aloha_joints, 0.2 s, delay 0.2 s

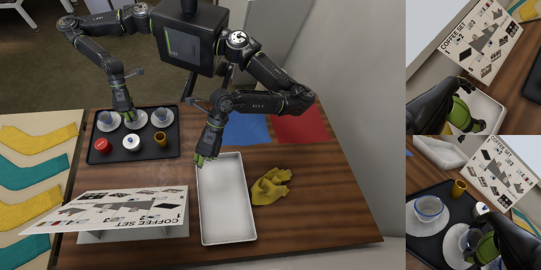R joints 84 59 -91 133 -123 60 -132, 395 -130 69, 0 0 -100, 82 57 0, 46, tips 15 13 124, 24 72 126, 6 76 125, -10 42 56, -22 41 51. L joints 80 66 -66 122 64 -84 56, 465 266 160, 0 0 -100, -100 -3 0, 70, tips 15 -4 125, 24 -89 126, 6 -90 125, -10 -40 66, -21 -39 60. Torso joints 319. Base. Camera 690 359 802, -41 -18 -90, -42 91 1
[1.392, 1.149, -1.146, 2.136, 1.114, -1.469, 0.971, 0.73, 0.015, -0.004, 0.125, 0.024, -0.089, 0.126, 0.006, -0.090, 0.125, -0.010, -0.040, 0.066, -0.021, -0.039, 0.060, 1.474, 1.026, -1.595, 2.330, -2.143, 1.049, -2.309, 0.47, 0.015, 0.013, 0.124, 0.024, 0.072, 0.126, 0.006, 0.076, 0.125, -0.010, 0.042, 0.056, -0.022, 0.041, 0.051, 0.319, 0.000, 0.000, 0.000]

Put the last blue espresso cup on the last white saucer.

[1.392, 1.149, -1.146, 2.136, 1.114, -1.469, 0.971, 0.73, 0.015, -0.004, 0.125, 0.024, -0.089, 0.126, 0.006, -0.091, 0.125, -0.010, -0.040, 0.066, -0.021, -0.039, 0.060, 1.465, 1.025, -1.598, 2.328, -2.155, 1.044, -2.305, 0.32, 0.016, 0.030, 0.122, 0.023, 0.063, 0.124, 0.006, 0.067, 0.123, -0.010, 0.042, 0.056, -0.021, 0.041, 0.052, 0.319, 0.000, 0.000, 0.000]
